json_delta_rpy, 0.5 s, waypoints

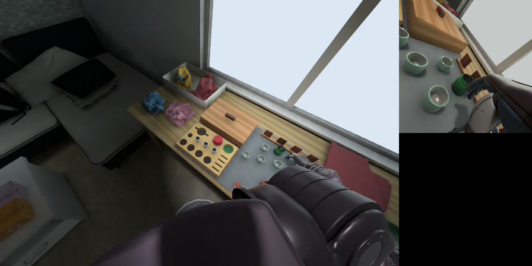R 170 -568 815, 10 -4 -99, 93 -34 11, 63, tips 13 1 105, 20 77 106, 5 77 106, -8 34 55, -18 34 49. Base. Head -21 57. Camera 114 -28 1510, 51 -19 -84, -35 -94 0

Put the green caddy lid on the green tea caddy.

{"arm": {"position": {"x": -62.9, "y": 17.5, "z": -34.5}, "rotation": {"roll": 2.0, "pitch": 6.1, "yaw": 0.0}, "grip": 0.82, "thumb": {"thumb_x": 0.1, "thumb_y": -1.1, "thumb_z": -0.2}, "index": {"index_x": -0.2, "index_y": 1.5, "index_z": -0.2}, "middle": {"middle_x": 0.0, "middle_y": 1.8, "middle_z": -0.2}, "ring": {"ring_x": -0.1, "ring_y": 0.3, "ring_z": 0.2}, "little": {"little_x": -0.1, "little_y": -1.0, "little_z": 1.5}}, "head": {"pan": 0.1, "tilt": 0.0}}
